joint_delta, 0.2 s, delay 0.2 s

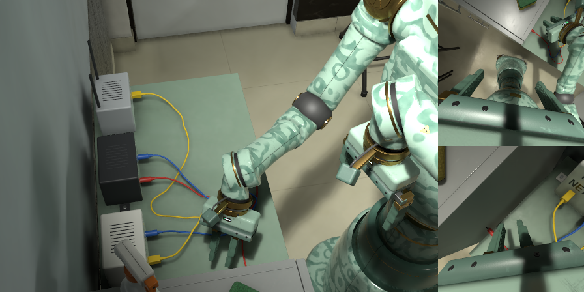R joints 29 5 -24 92 51 -98 17, 536 -69 855, 38 33 -86, 64 -77 -1, 26. L joints 121 27 -91 120 148 -107 125, 341 70 1151, 0 0 -100, 0 -100 0, 110. Torso joints 357. Base. Camera 774 387 1893, -28 -55 -79, -89 46 0

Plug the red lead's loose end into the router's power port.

R499525472514619468374500 B500500500
